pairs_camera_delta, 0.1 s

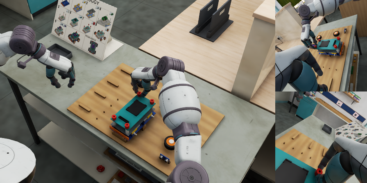R 8 0 1400, -8 64 76, -76 -54 37, 6, tips 21 38 153, 24 72 156, 9 56 87. L -309 -31 1293, -2 69 73, -99 7 -9, 14, tips 21 -34 153, 23 -82 155, 9 -55 93. Base. Camera 1905, 0 -69 -72

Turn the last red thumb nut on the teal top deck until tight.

R: position x=-1 y=+0 z=-1 grip=+5 thumb thumb_x=+3 thumb_y=-5 thumb_z=+0 index index_x=+0 index_y=+3 index_z=-1 middle middle_x=+0 middle_y=+0 middle_z=+0 | L: position x=+0 y=+0 z=-1 grip=+1 thumb thumb_x=+0 thumb_y=+0 thumb_z=+0 index index_x=+0 index_y=+0 index_z=+0 middle middle_x=+0 middle_y=+0 middle_z=+0 | base forward=+0 left=+0 turn_left=+0.0
